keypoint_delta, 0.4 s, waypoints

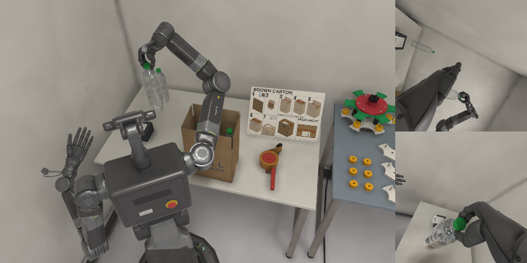R -285 836 1211, -4 100 2, -80 -5 60, 16, tips 16 32 124, 24 67 125, 6 59 124, -10 43 56, -22 42 51. L -616 1010 957, 42 -87 26, 3 -27 -96, 29, tips 56 -104 74, 26 -141 100, 4 -154 102, -18 -145 97, -40 -123 85. Base. Camera 2228, -5 73 68, 100 7 0

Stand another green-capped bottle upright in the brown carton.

R501496499487500508511502491t503518494i498486496m500495497r499500501l500500500 L501500499499501504499498496t499500500i500498497m500500500r500500500l501500500 B500500472
